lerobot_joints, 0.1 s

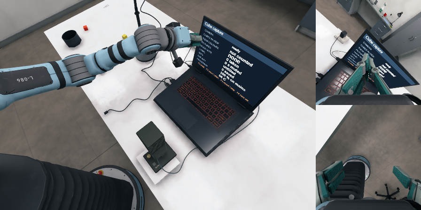R joints 34 0 81 0 -114 0, 454 -212 900, 0 0 -100, 0 -100 0, 120. L joints 31 46 78 7 -62 82, 533 616 1078, 61 60 -51, 75 -26 61, 0. Torso joints 418. Camera 492 122 1495, -15 46 -88, 99 12 -10
{"right_j1.pos": 33.6, "right_j2.pos": 0.0, "right_j3.pos": 80.8, "right_j4.pos": 0.0, "right_j5.pos": -114.4, "right_j6.pos": 0.0, "right_grip.pos": 100, "left_j1.pos": 30.7, "left_j2.pos": 45.7, "left_j3.pos": 78.1, "left_j4.pos": 7.4, "left_j5.pos": -62.5, "left_j6.pos": 82.0, "left_grip.pos": 0, "t1.pos": 418.0}

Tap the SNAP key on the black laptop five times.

{"right_j1.pos": 33.7, "right_j2.pos": -0.1, "right_j3.pos": 80.9, "right_j4.pos": -0.1, "right_j5.pos": -114.7, "right_j6.pos": 0.0, "right_grip.pos": 100, "left_j1.pos": 30.9, "left_j2.pos": 45.7, "left_j3.pos": 78.0, "left_j4.pos": 7.4, "left_j5.pos": -62.6, "left_j6.pos": 81.8, "left_grip.pos": 0, "t1.pos": 411.3}
